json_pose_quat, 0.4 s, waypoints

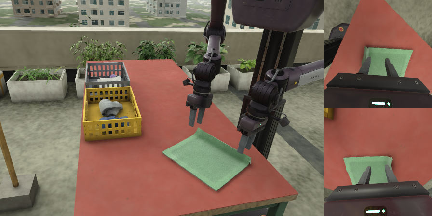R 282 -108 885, 13 3 -99, -99 3 -13, 41. L 289 115 886, 13 -3 -99, 99 -3 13, 42. Base. Camera 1001 380 1391, -64 -61 -47, -71 70 5
{"right": {"position": [0.282, -0.108, 0.885], "rotation": [0.059, -0.696, 0.715, -0.035], "gripper": 0.041}, "left": {"position": [0.289, 0.115, 0.886], "rotation": [0.056, 0.716, 0.695, 0.033], "gripper": 0.042}, "base": [0.000, 0.000, 0.000]}

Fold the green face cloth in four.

{"right": {"position": [0.321, -0.109, 0.877], "rotation": [0.013, -0.697, 0.717, 0.010], "gripper": 0.044}, "left": {"position": [0.327, 0.114, 0.877], "rotation": [0.011, 0.716, 0.697, -0.011], "gripper": 0.044}}
